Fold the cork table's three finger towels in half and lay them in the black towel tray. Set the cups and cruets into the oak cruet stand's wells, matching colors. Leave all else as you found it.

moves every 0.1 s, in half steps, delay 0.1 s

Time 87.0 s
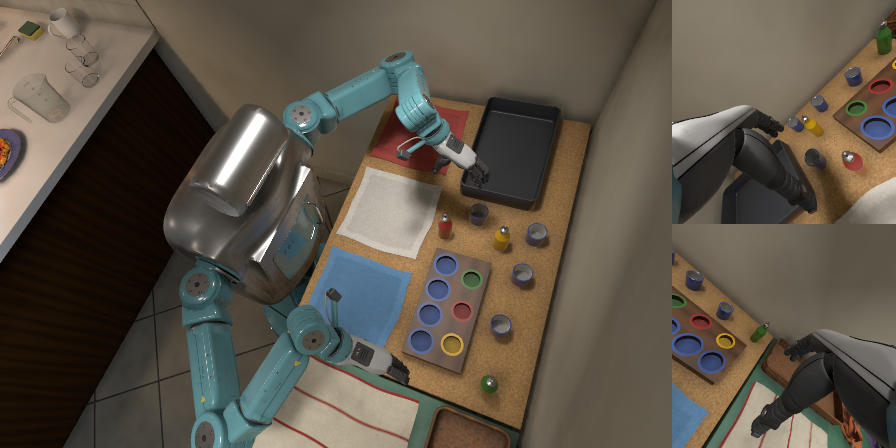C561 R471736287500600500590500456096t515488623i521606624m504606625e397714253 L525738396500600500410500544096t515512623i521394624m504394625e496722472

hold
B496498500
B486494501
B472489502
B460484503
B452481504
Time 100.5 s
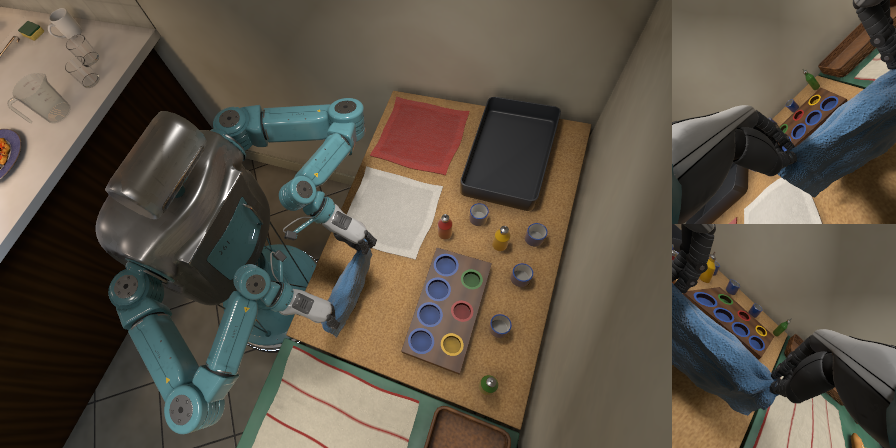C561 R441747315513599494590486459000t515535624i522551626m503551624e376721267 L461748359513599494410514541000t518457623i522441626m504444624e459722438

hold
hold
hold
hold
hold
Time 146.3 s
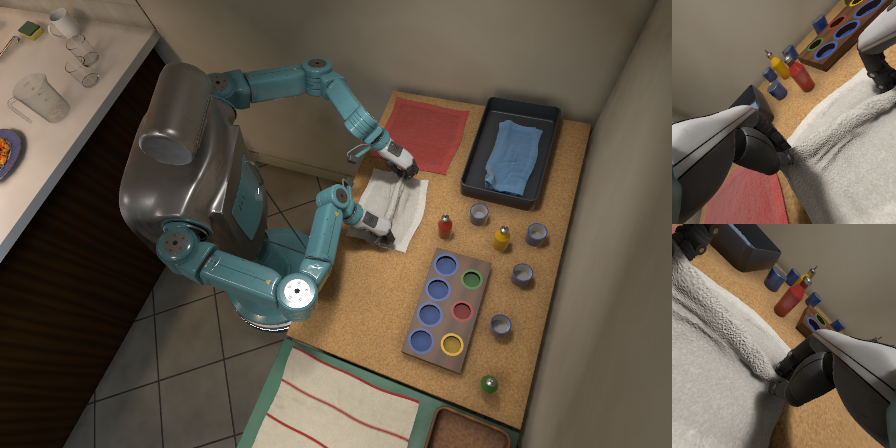C561 R471789384501600500591500460004t516533624i521551625m504554623e427732324 L490777426500600500409500541000t513456623i517441624m504442624e434740500

Rt502528488i498479490m500495498
hold
Rt502529488m500494498
hold
R497502500
R497496500t502530488i497478490
R498486499e503488500 L502498501498500499500
R498476499498500499500m501494497e503480497 L502492501e500492506
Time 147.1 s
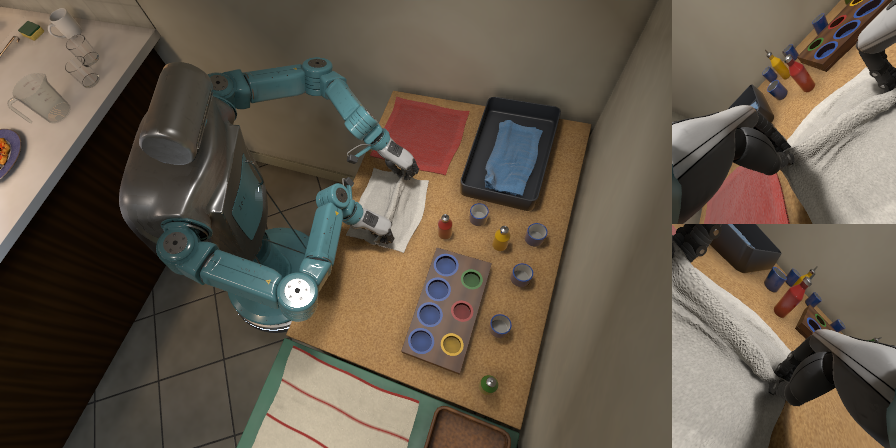C561 R471788384500600500591500460003t516533624i521550626m504552623e427731324 L490777426500600500409500541000t513456623i517441624m504442624e434740500

R498470499t502532487m501494498 L500488500500498497500e502490504
R500466500500498497500 L500484500500498497500e502492504
R501462498498498496500 L500482500498498496500
R501456498498498496500m500493497 L502474501498498496500
R498452499498498496500 L502470501498498496500
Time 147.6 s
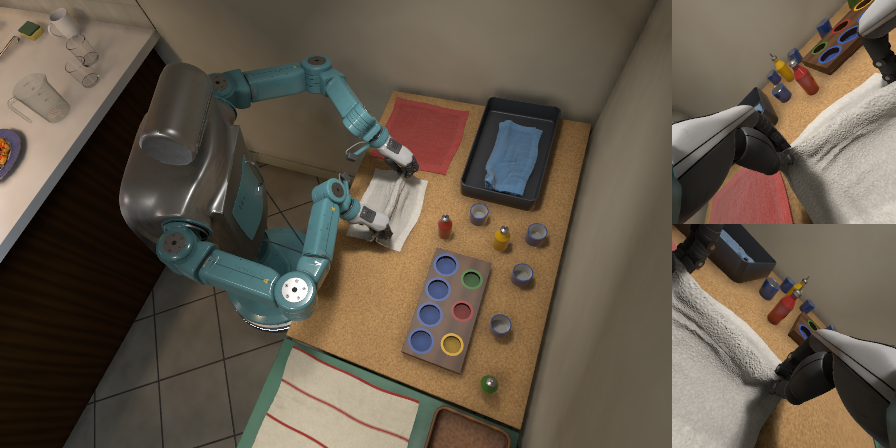C561 R471780384503600499592497460003t517533625i522550626m504552624e427726323 L490774426503600499408503540000t513456623i517441624m504442624e434739501

R500448497497498495500t502532487 L500466500497498495500
R501444498495496493500e501466498 L500462500498498493500
R504440501496496492500i496478489e501462498 L504458501496496492500
R504438501498496490500e501464498 L506454502496494492500
R509440505498496490500 L510450506498496490500
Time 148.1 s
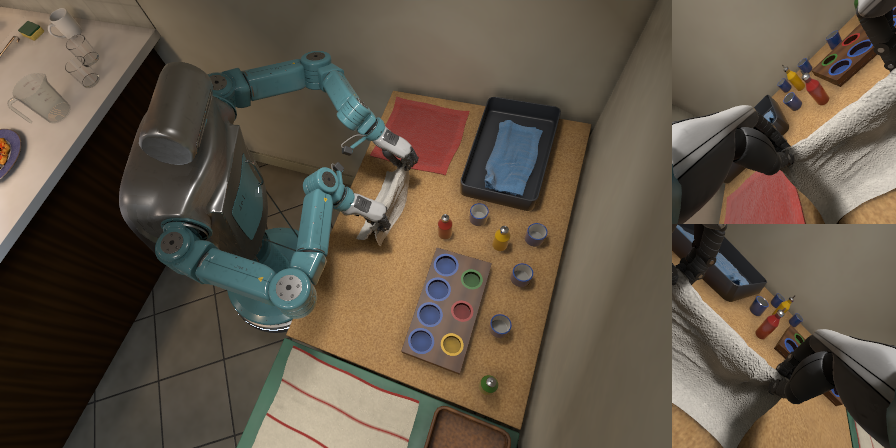C561 R472765383509600496592491463002t517534625i522550626m503552624e428718323 L491764426509600497408509537000t513456623i517441624m504442624e435735502

R514440512498494487500 L515446510498496487500
R516442516499494486500 L517444514499494486500
R518448515499496486500 L518448515499494486500
R521456518499496489500 L523454517500496487500
R523462519499496489500 L524462518501496490500
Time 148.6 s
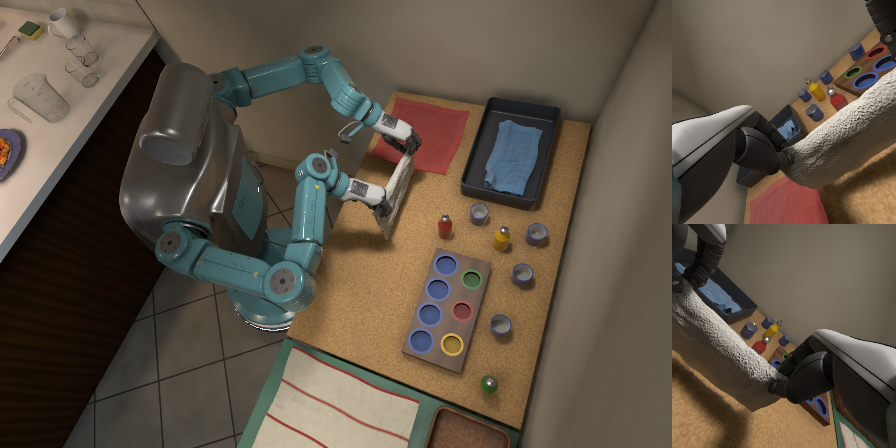C561 R476749386520598496592479467002t517534625i522551626m503552624e428711324 L495749429520598495408521532000t513456623i517441624m504442624e435731503

R524466518501496490500 L526466519499496492500e499480507
R526468519499496492500 L529468519498496490500
R526468522499496492500 L529470522499496492500
R530472523499496492500 L530472523499498492500
R532472524499498492500e505482522 L533470523501498490500
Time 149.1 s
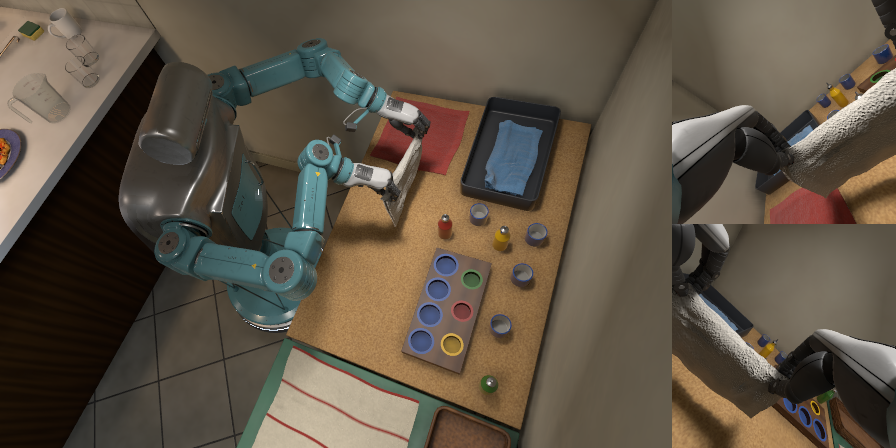C561 R483740392529596496591471471002t517534625i522551626m503552624e430707329 L503740434528596496409528529000t513456623i517441624m504442624e435726505

R532472527501498490500 L535472524501496490500
R534474528499496492500 L538474527499496492500
R536476528499496492500 L539476528499498492500
R541476529501498493500 L541476529499498492500
R541478532501498493500 L543478533500498494500
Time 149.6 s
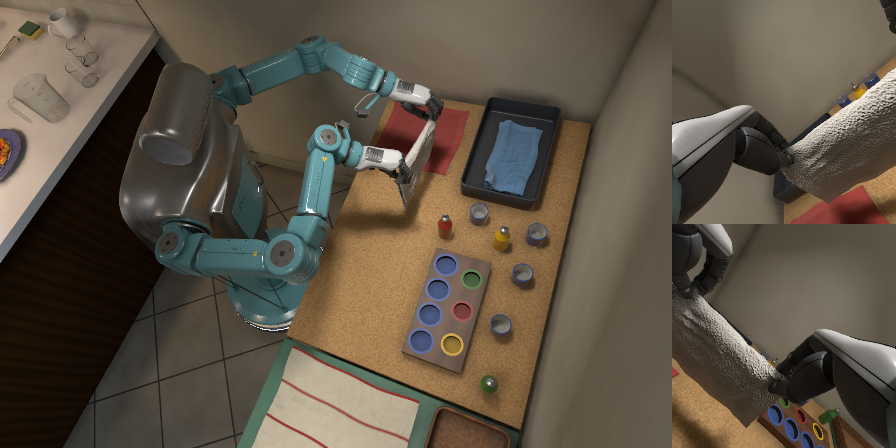C561 R492732399536593496590464474002t517534625i522551626m503552624e431703337 L513732441536593496411536527000t513456623i517441624m504442624e435724506

R543480533501498493500 L545482533500498494500
R544482535501498493500 L548482533501498493500
R544484535501498493500 L547484534501498493500
R543488533500498494500 L545488533500498494500
R540492534500498494500e498492543 L542492530
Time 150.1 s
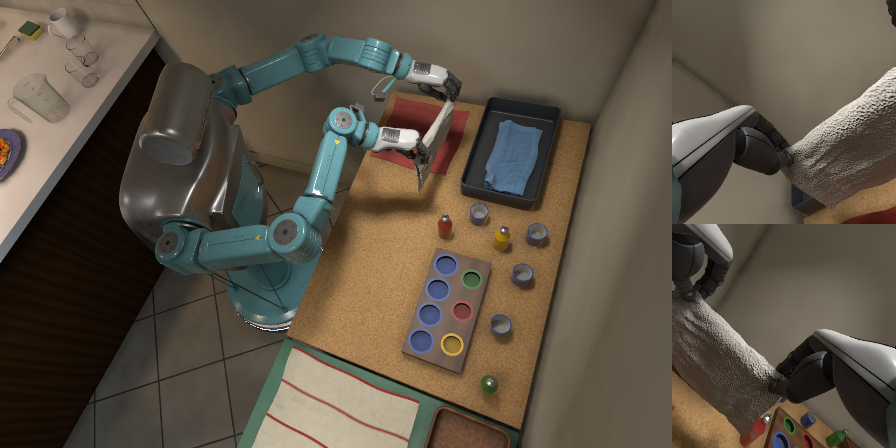C561 R504727408541591497588460475002t517534625i522551626m503552624e433702349 L525727450541591497412541525000t513456623i517441624m504442624e436721505

R537494531501498496500e498494543 L539492528500498497500
R533494526 L536494525501498496500
R530496523500498497500 L532496521
R527498520 L526498519
R523498517 L521500518500498497500
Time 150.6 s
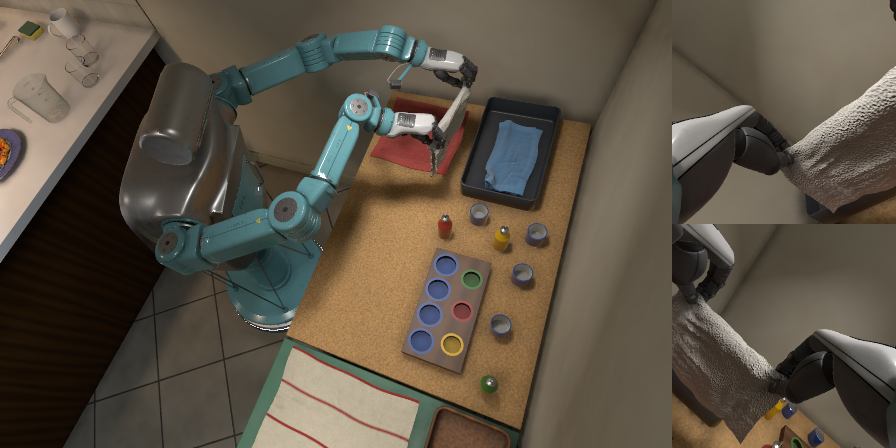C561 R514725416543590497587457476002t517535625i522551626m503552624e432702361 L536725457544590498413543524000t513456623i517441624m504441624e438719502

R517498514501500498500 L518500513
R512500510 L515500510
hold
hold
R500500500
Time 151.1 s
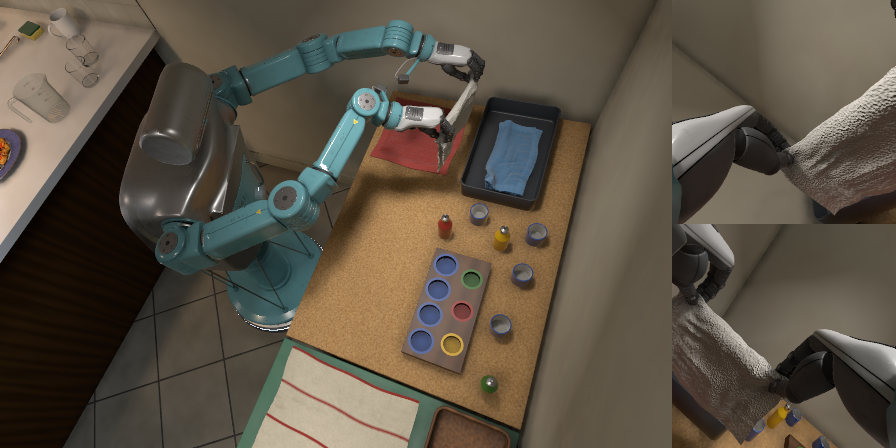C561 R519725419544590498587457476002t517535625i522551626m503552624e432702368 L540725461545590498413544524000t513456623i517441624m504441624e438718500

hold
hold
B502499500
B510497502
B523494504
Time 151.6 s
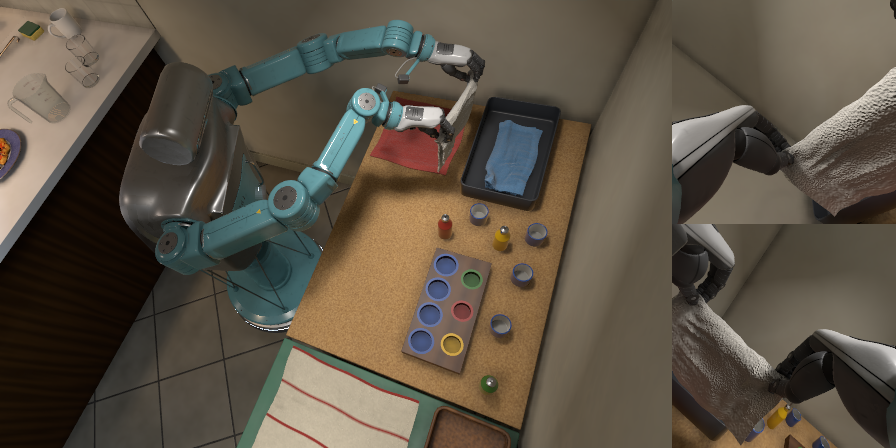C561 R519725419544590498587457476002t517535625i522551626m503552624e432702368 L540725460545589498413544524000t513456623i517441624m504441624e439718500

L506504500 B536490506
B546487508
B552485509
B556484509
B557484509
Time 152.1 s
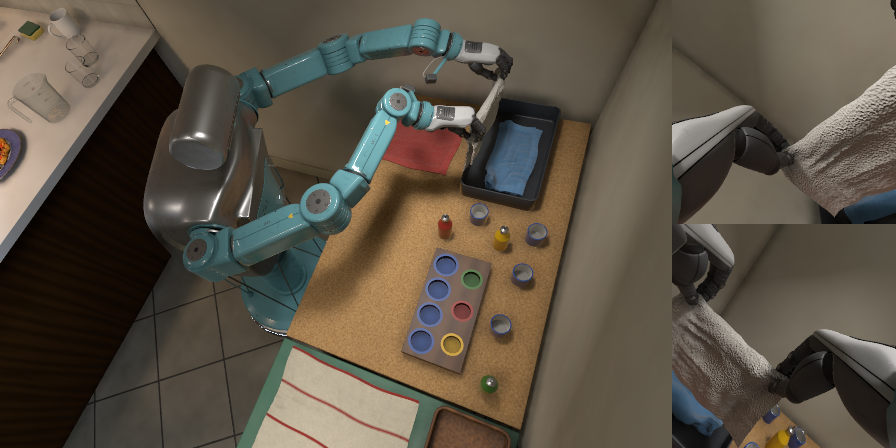C561 R539725416544590499587457478002t517535625i522551626m503552624e453702363 L559725458545589499413544521000t513456623i517441624m504441624e457718495

B555485509
B549486509
B540489507
B528492505
B516495503
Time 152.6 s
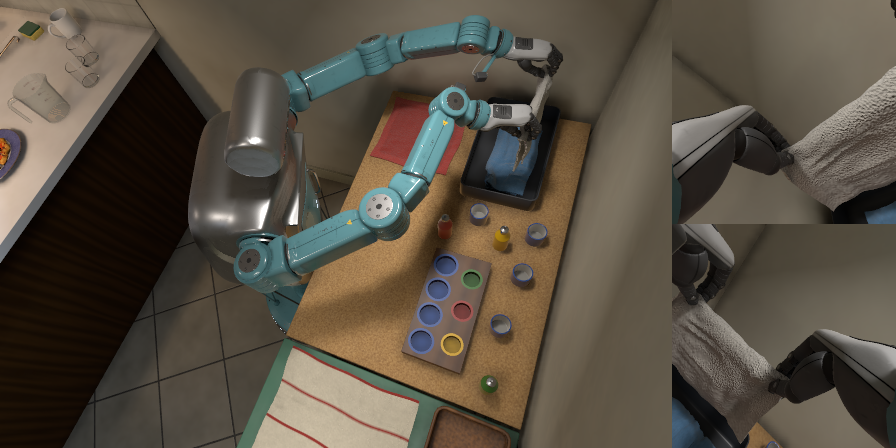C561 R567725413544590500588457481002t517535625i522551626m503552624e483702356 L587725455544590501412544519000t513456623i517441624m504441624e482718489

hold
hold
hold
hold
hold
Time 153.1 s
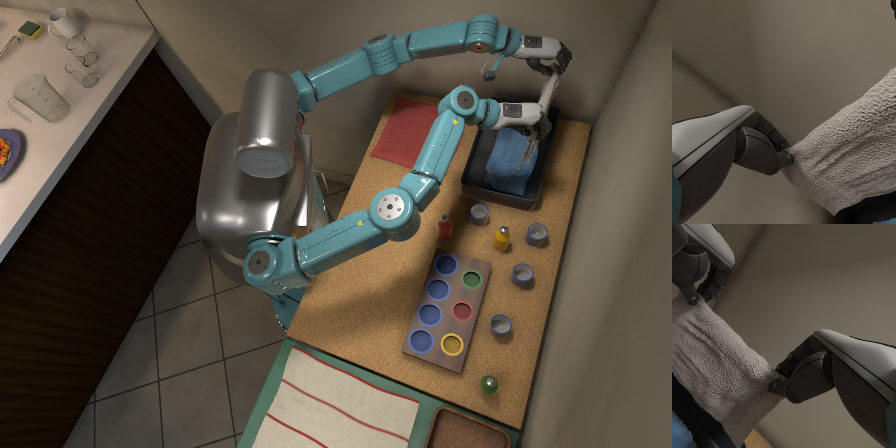C561 R570725413544590500588457482002t517535625i522551626m503552624e487702356 L589725455545589501412544518000t513456623i517441624m504441624e485718488

hold
hold
R500500500
hold
hold
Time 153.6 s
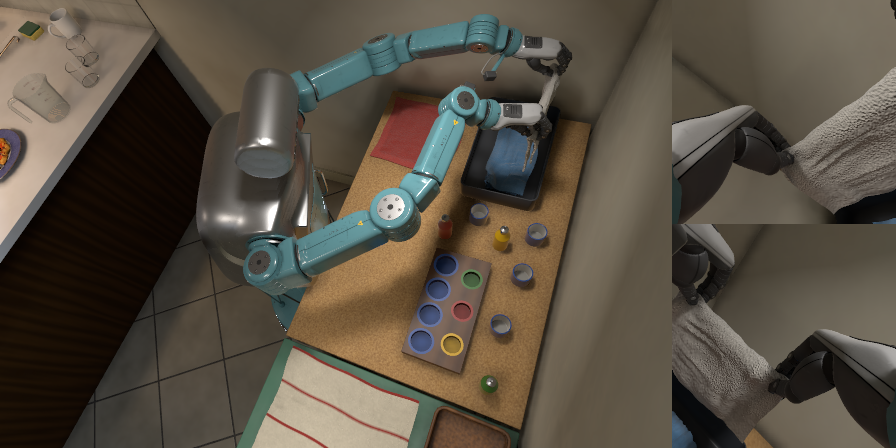C561 R571725412544590500588457482002t517535625i522551626m503552624e487702356 L590725455545589501412544518000t513456623i517441624m504441624e485718488

hold
hold
hold
hold
hold
